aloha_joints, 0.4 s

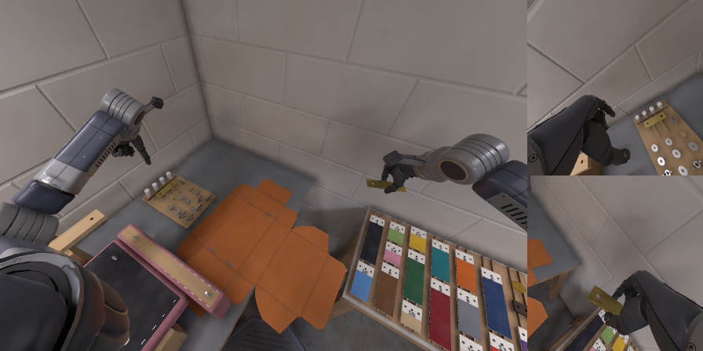R joints 67 86 -85 105 64 -67 41, 520 -281 302, 0 0 -100, 100 1 0, 14, tips 16 26 124, 15 66 126, 7 45 63, -10 43 56, -22 42 51. L joints 63 74 -70 83 34 -101 76, 516 489 302, 0 0 -100, -32 -95 0, 44, tips 15 -7 125, 15 -87 126, 6 -44 74, -10 -40 66, -21 -39 59. Torso joints 701. Base. Camera 111 12 740, 66 10 -75, 16 -99 0
[1.108, 1.299, -1.217, 1.454, 0.589, -1.767, 1.323, 0.46, 0.015, -0.007, 0.125, 0.015, -0.087, 0.126, 0.006, -0.044, 0.074, -0.010, -0.040, 0.066, -0.021, -0.039, 0.059, 1.168, 1.493, -1.478, 1.827, 1.109, -1.168, 0.709, 0.15, 0.016, 0.026, 0.124, 0.015, 0.066, 0.126, 0.007, 0.045, 0.063, -0.010, 0.043, 0.056, -0.022, 0.042, 0.051, 0.701, 0.000, 0.000, 0.000]

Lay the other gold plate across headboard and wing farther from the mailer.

[1.108, 1.299, -1.217, 1.454, 0.590, -1.765, 1.322, 0.46, 0.015, -0.007, 0.124, 0.015, -0.087, 0.125, 0.006, -0.044, 0.074, -0.010, -0.040, 0.066, -0.021, -0.039, 0.060, 1.165, 1.495, -1.478, 1.827, 1.109, -1.170, 0.710, 0.00, 0.017, 0.038, 0.121, 0.017, 0.054, 0.123, 0.007, 0.045, 0.063, -0.010, 0.042, 0.056, -0.021, 0.042, 0.051, 0.701, 0.000, 0.000, -0.058]
